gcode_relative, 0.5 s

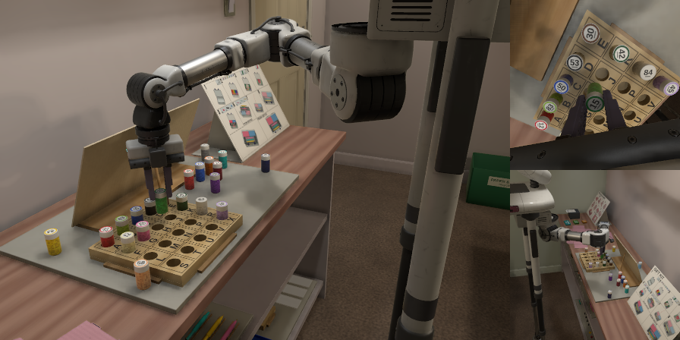R 654 27 111, 0 -1 -100, -79 -62 1, 25. Base. Camera 188 767 525, 29 -87 -39, -95 -31 -1

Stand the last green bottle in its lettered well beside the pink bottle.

G91 G1 X0.4 Y17.6 Z-15.7 A0.0 B0.0 C0.0 S17.3
